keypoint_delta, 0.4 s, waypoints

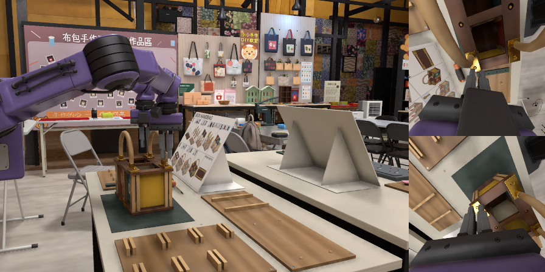R -113 192 1005, 0 100 1, -100 0 2, 9. L -207 192 1195, 1 100 0, -100 1 1, 10. Base. Camera 363, 0 14 99, 100 0 0

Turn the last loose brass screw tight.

R497472446525499509478500490 L461471536472500490524501511
